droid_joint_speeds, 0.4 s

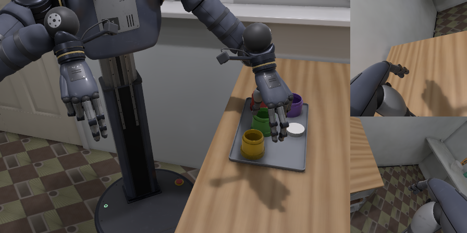R joints 70 44 -57 127 -128 102 -113, 487 -150 323, 0 0 -100, 100 0 0, 96, tips 15 -12 123, 23 106 124, 6 106 125, -10 40 66, -21 39 60. L joints 28 35 -16 113 32 -93 25, 548 263 214, -1 -2 -100, -100 3 1, 96, tips 15 12 123, 23 -106 124, 6 -106 125, -10 -40 66, -21 -39 60. Torso joints 812. Base. Camera 1180 -167 792, -78 23 -59, 34 94 -8

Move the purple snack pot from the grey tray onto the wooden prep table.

[0.00, 0.00, 0.00, 0.00, 0.00, 0.00, 0.00, 0.00, 0.000, 0.000, 0.000, 0.000, 0.000, 0.000, 0.000, 0.000, 0.000, 0.000, 0.000, 0.000, 0.000, 0.000, 0.000, -0.53, 0.11, 0.57, 0.06, 0.47, 0.27, -0.53, 0.00, 0.000, 0.000, 0.000, 0.000, 0.000, 0.000, 0.000, 0.000, 0.000, 0.000, 0.000, 0.000, 0.000, 0.000, 0.000, -0.002, 0.000, 0.000, 0.000]
